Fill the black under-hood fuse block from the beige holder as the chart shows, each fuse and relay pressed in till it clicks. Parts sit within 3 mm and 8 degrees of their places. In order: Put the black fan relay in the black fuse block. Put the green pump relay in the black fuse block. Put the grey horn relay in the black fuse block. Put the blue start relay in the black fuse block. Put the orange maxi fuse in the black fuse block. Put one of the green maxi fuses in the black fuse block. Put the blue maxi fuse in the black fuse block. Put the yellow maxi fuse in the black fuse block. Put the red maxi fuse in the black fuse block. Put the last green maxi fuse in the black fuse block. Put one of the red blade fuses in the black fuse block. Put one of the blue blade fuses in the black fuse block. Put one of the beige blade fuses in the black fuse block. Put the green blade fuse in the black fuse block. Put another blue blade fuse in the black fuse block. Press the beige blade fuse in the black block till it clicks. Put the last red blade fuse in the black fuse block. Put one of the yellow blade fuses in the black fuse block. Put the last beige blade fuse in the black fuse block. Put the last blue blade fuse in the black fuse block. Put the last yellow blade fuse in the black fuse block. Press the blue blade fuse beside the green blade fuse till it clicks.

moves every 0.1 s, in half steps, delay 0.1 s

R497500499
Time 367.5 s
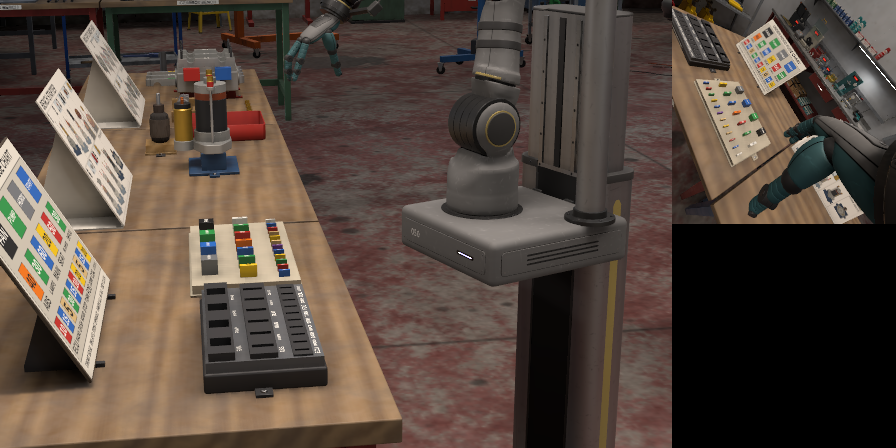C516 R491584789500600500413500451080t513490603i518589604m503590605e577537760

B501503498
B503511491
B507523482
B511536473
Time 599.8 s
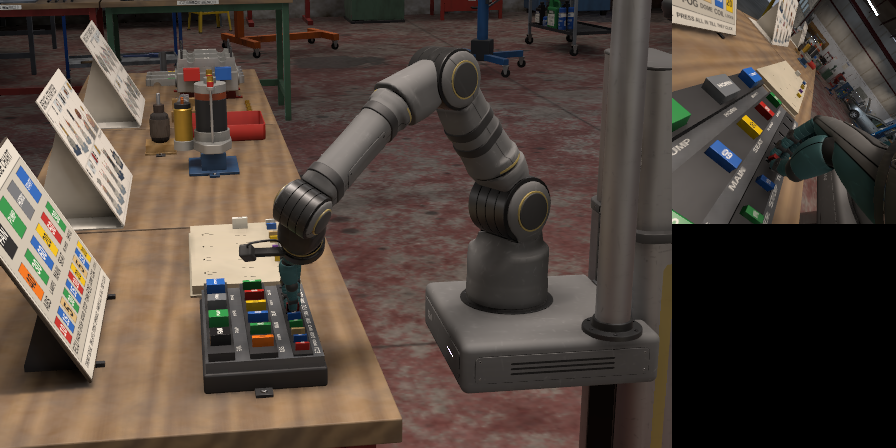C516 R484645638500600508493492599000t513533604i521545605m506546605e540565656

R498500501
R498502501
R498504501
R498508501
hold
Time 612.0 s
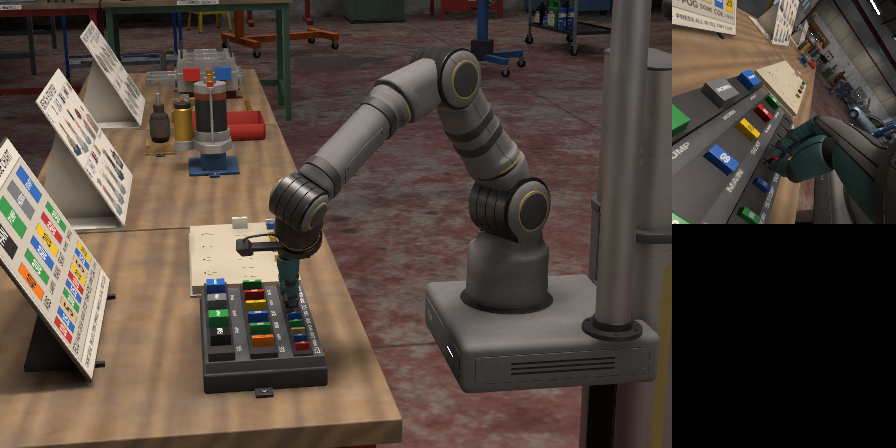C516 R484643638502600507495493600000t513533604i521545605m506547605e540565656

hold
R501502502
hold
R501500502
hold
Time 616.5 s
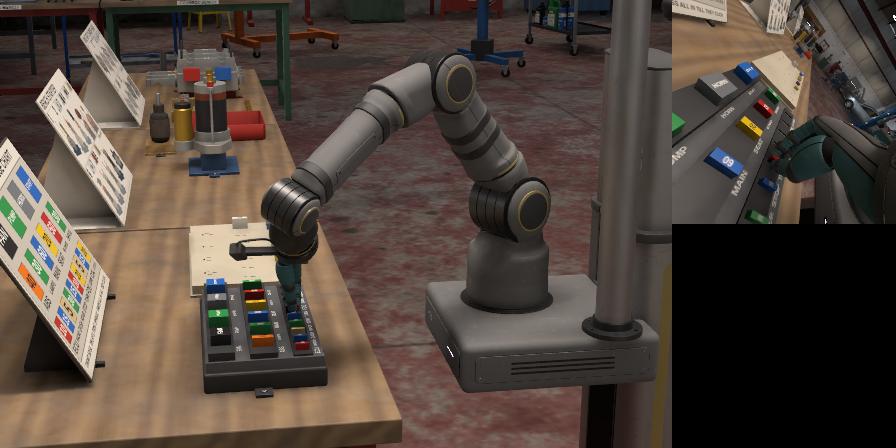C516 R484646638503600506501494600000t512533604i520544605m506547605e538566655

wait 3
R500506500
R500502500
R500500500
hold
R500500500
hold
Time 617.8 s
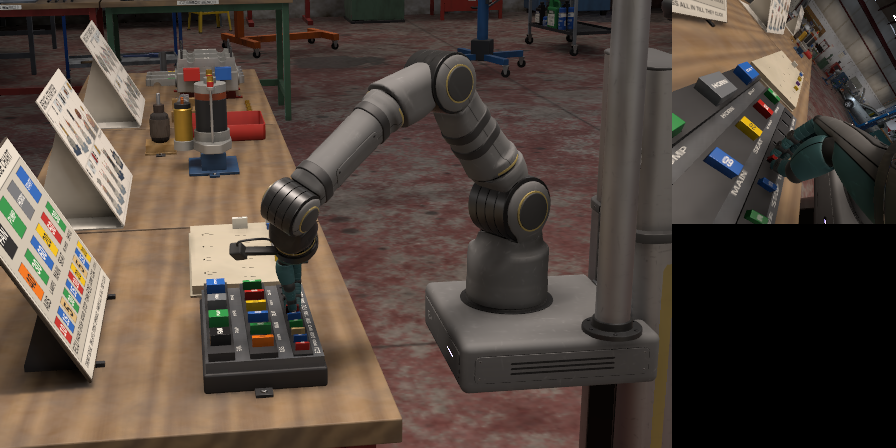C516 R484645638503600505501494600000t513533604i520544605m506547605e538566655

Rt499500500i500499500m500499500
Rt500499500i500501500m500501500
Rt500499500i500502500m500502500
Rt500499500i500502500m500502500
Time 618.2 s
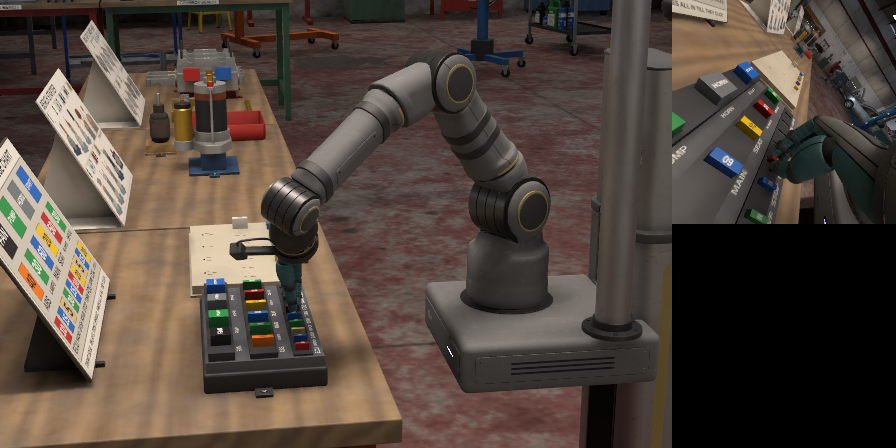C516 R484645638503600505501495600003t512531604i521546606m506548605e538566655

R499500503t500498500i500503500m500503500
Rt501495500i499506500m500504500
hold
hold
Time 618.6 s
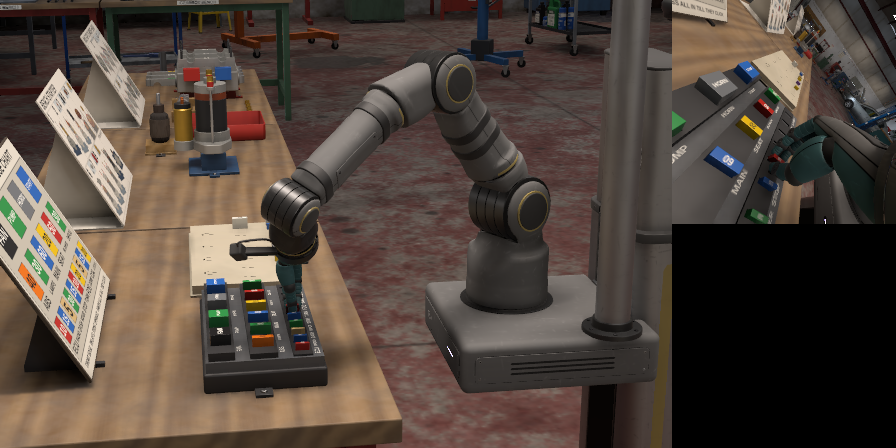C516 R484646638503600505501495600010t512528604i520550606m506552605e538566655

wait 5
R498496501
R498492501
R498488501501496502500
R500488500502488504500
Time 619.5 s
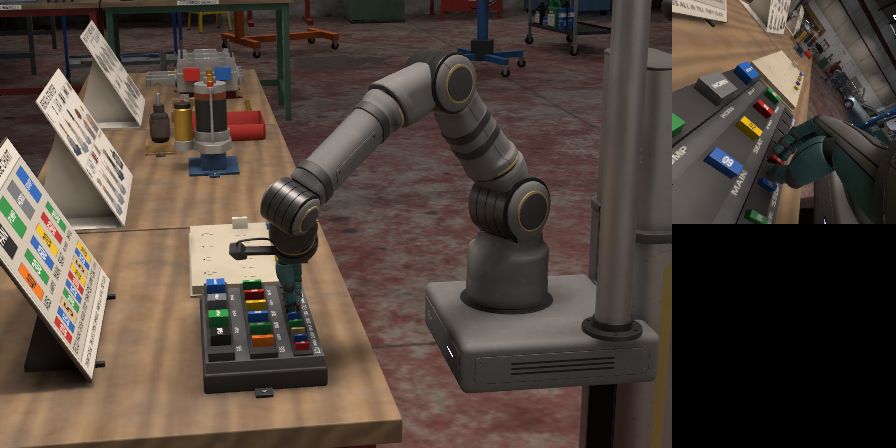C516 R484645638503600505501495600014t513526604i520553606m506553605e538566655

R503488501502480504500
R503490501503476505500
R501488502503478505500
hold
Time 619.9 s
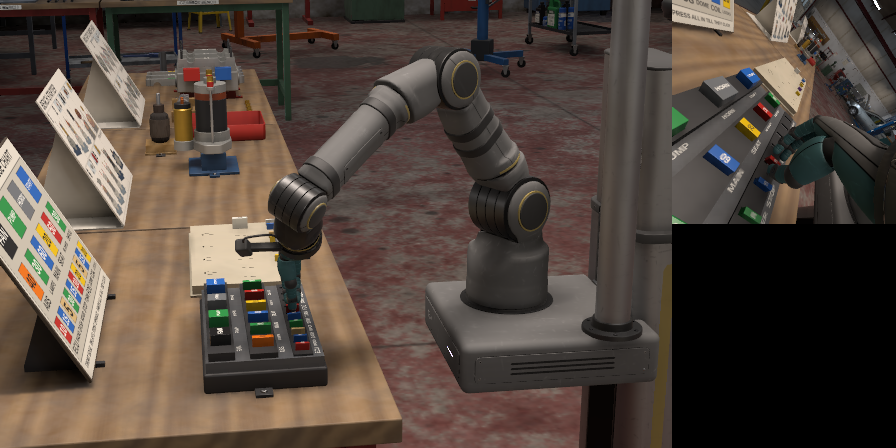C516 R484643638501600506493494600014t513526604i520553606m506553605e540564656

R498492501501492502500
hold
hold
hold
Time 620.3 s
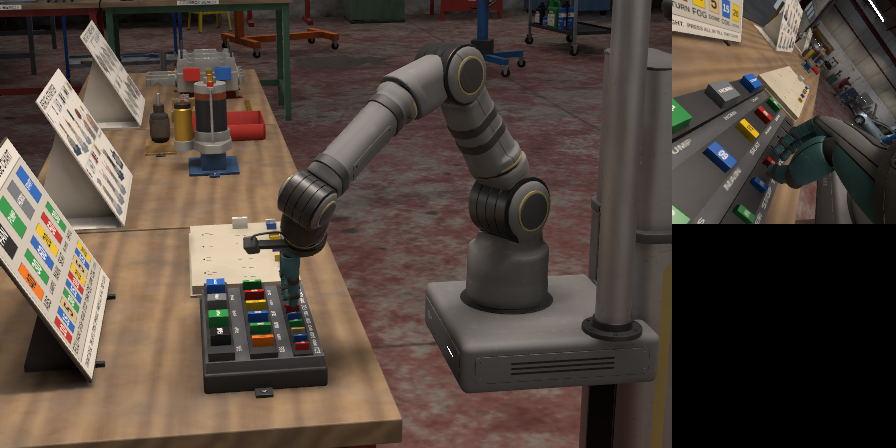C516 R484642638499600507487493599014t513526604i520553606m506553605e542563657

hold
Rt500504501i500494500m500495500
hold
Rt500504500i500494500m500494500
Rt500506500i500493500m500494500
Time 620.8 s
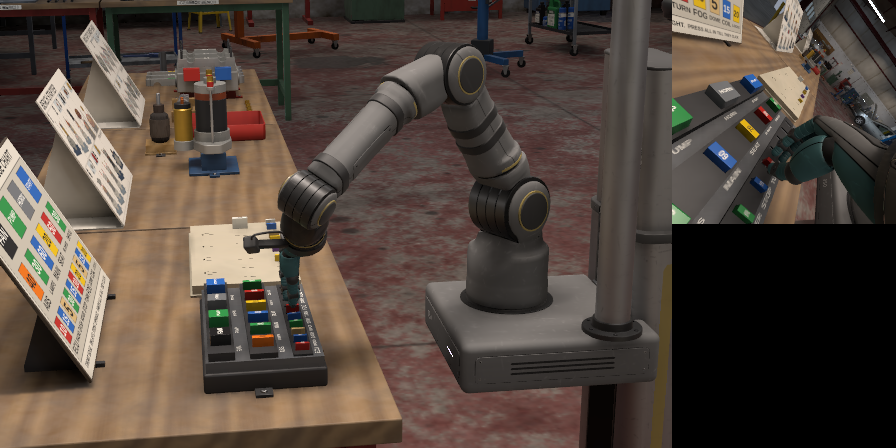C516 R484642638499600507487492599007t513529605i520548606m506549606e542563657

Rt500506500m500494500
Ri500495499m500495500
Rt500503499i500496499m500498499
Rt500506498i499497499m500497499
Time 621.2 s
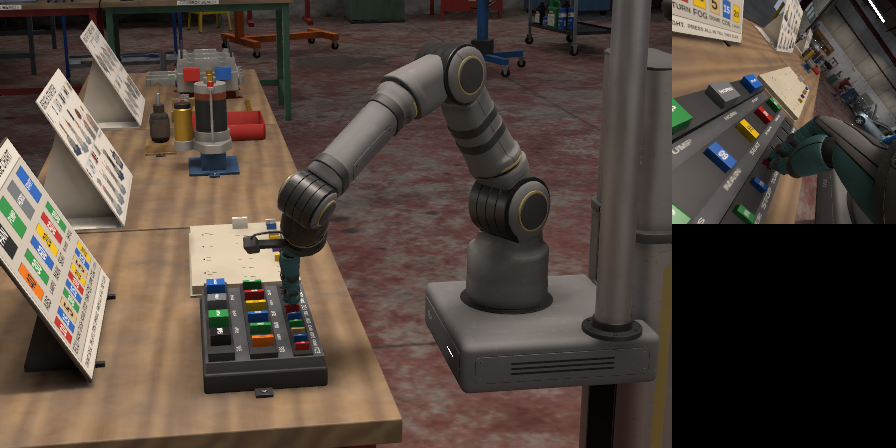C516 R484642638499600507487492599000t513534605i520542605m506543606e542563657

Rt500505499
Rt500505498
Rt500504499i500499499
Rt500503499
Rt500504499i500498499
Rt500505499
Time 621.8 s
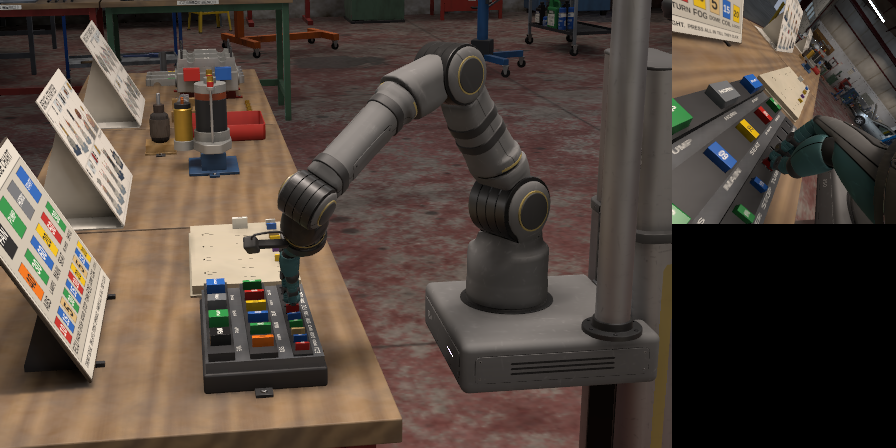C516 R484642638499600507487492599000t513535605i520542605m506542606e542563657

Rm499498499
Rt500504499
Rt500503499
hold
Rm500498499
hold
Rt500504499
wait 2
R500500500t500503499
hold
R500502500
R500504500
R500504500
R499506498
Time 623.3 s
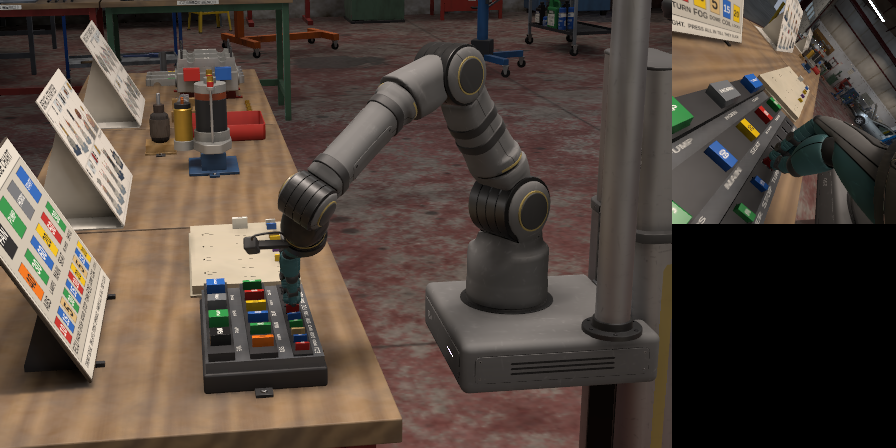C516 R484643638499600507487492599000t513535605i520542605m505542606e542563657

R499508498
R499510498t501505498m500498499
R498514501t501509497i499497499m500497499
R499518503t501511496i498496499m500497499
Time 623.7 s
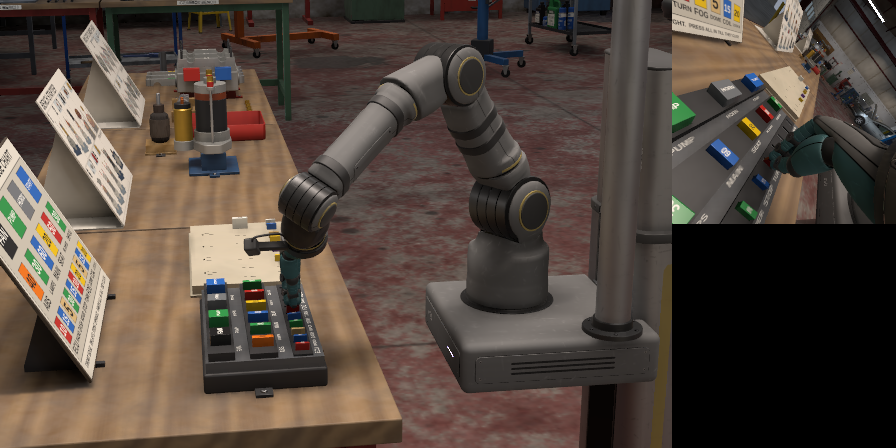C516 R484643637499600507487492599000t513535605i520541605m505541605e542564656

Rt501511496m500497499
R500518504t501510496i499498499m500498499
Rt501508498m500499500
hold
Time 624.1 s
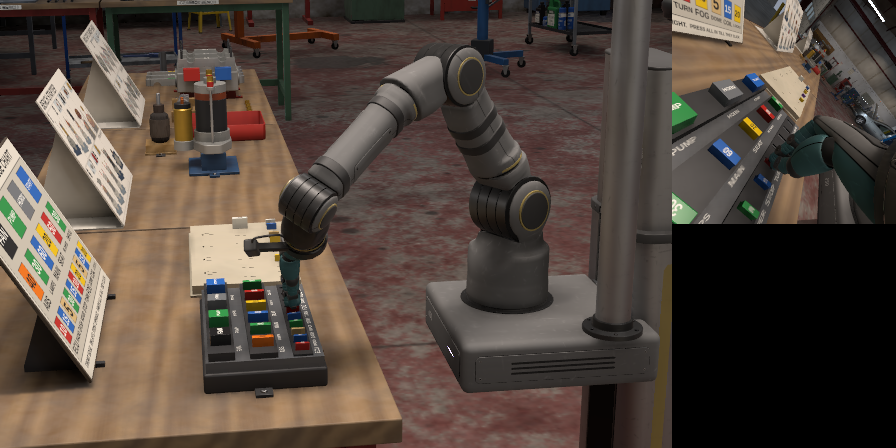C516 R484643637498600507487493599000t512534605i519539604m505539604e541564656

Rt501509497
Rt501507497i501502500m500501501
Rt501507498m500502501
Rt501510497i500501500m500500501
Rt502514495i499496498m500498499
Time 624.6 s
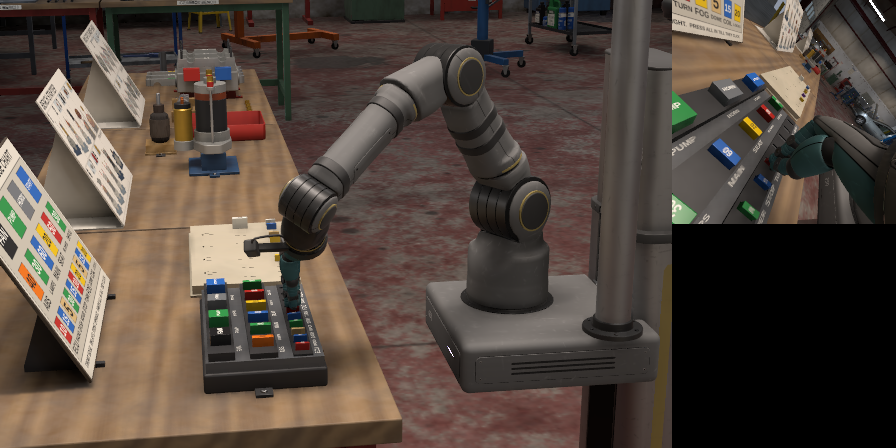C516 R484643637498600507487493599000t512533605i519538604m505538603e541564656

hold
R499514503
R499508503m500498500
R499502503
R499496503
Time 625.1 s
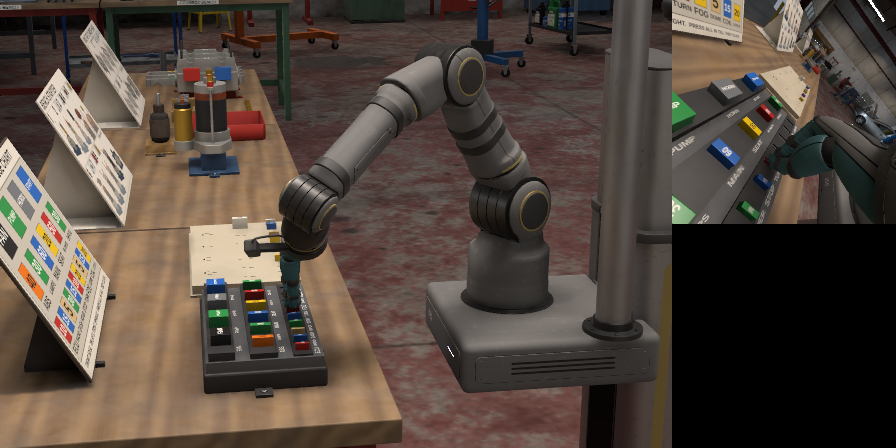C516 R484643637498600507487493599000t512534605i520537604m505538603e541564656

R499490503
R499486503
R499486503t500505499i500503501m500502501
hold
